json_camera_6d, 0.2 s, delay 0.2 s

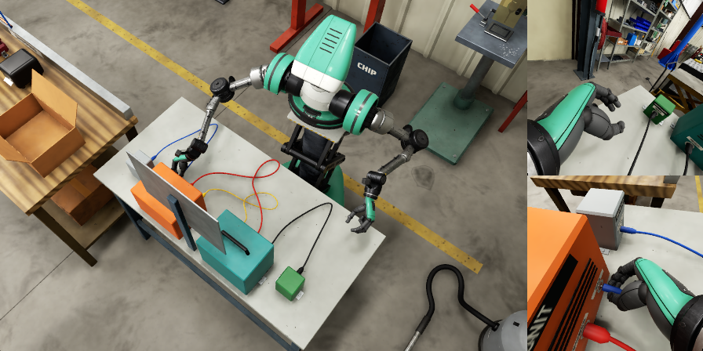R -407 6 2156, -16 91 40, -73 -38 57, 9, tips 15 36 124, 23 60 125, 7 60 125, -10 40 59, -21 40 54. L 366 206 1876, -73 61 32, -45 -78 45, 28, tips 15 -26 124, 24 -69 125, 6 -68 125, -10 -40 66, -22 -39 59. Base. Camera 1936, -1 -49 -87
{"right": {"position": [-0.407, 0.006, 2.156], "rotation": [-0.667, 0.198, -0.718, -0.729, -0.376, 0.572], "gripper": 0.009, "thumb": [0.015, 0.036, 0.124], "index": [0.023, 0.060, 0.125], "middle": [0.007, 0.060, 0.125], "ring": [-0.010, 0.040, 0.059], "little": [-0.021, 0.040, 0.054]}, "left": {"position": [0.366, 0.206, 1.876], "rotation": [-0.519, -0.181, -0.835, -0.447, -0.775, 0.446], "gripper": 0.028, "thumb": [0.015, -0.026, 0.124], "index": [0.024, -0.069, 0.125], "middle": [0.006, -0.068, 0.125], "ring": [-0.010, -0.040, 0.066], "little": [-0.022, -0.039, 0.059]}, "base": [0.000, 0.000, 0.000]}

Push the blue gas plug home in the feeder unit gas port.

{"right": {"position": [-0.408, 0.006, 2.154], "rotation": [-0.680, 0.224, -0.698, -0.721, -0.381, 0.579], "gripper": 0.000, "thumb": [0.018, 0.057, 0.116], "index": [0.022, 0.049, 0.121], "middle": [0.006, 0.048, 0.120], "ring": [-0.011, 0.042, 0.056], "little": [-0.021, 0.042, 0.051]}, "left": {"position": [0.365, 0.207, 1.876], "rotation": [-0.519, -0.181, -0.835, -0.447, -0.775, 0.446], "gripper": 0.028, "thumb": [0.014, -0.026, 0.124], "index": [0.023, -0.069, 0.125], "middle": [0.006, -0.068, 0.125], "ring": [-0.010, -0.040, 0.065], "little": [-0.021, -0.039, 0.060]}, "base": [0.000, 0.000, 0.000]}
